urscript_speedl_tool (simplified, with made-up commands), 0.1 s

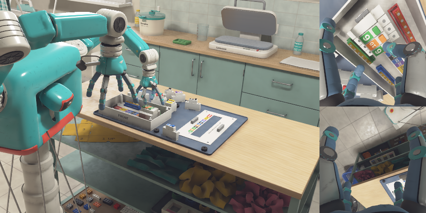R -126 388 937, 0 100 0, 25 0 97, 126, tips 0 -73 123, 72 0 123, 0 72 123, -72 0 123. L -31 651 1543, 2 100 0, -45 1 -89, 47, tips 0 30 121, 76 0 122, 0 -30 122, -77 0 122. Base. Camera 756, 1 40 91, 100 -4 0

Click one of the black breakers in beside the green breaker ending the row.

right: speedl(in_tool([0.000, 0.000, 0.000, 0.00, 0.00, 0.00]), a=5)
right: rq_move(0)
right: set_thumb([0.000, 0.000, 0.000])
right: set_index([0.000, 0.000, 0.000])
right: set_middle([0.000, 0.000, 0.000])
right: set_ring([0.000, 0.000, 0.000])
left: speedl(in_tool([0.184, -0.179, 0.009, 0.03, 0.14, -1.60]), a=5)
left: rq_move(144)
left: set_thumb([0.000, 0.013, 0.006])
left: set_index([0.023, 0.000, -0.017])
left: set_middle([0.000, -0.010, 0.001])
left: set_ring([-0.023, 0.000, -0.017])
set_base([0.000, 0.000, 0.00])
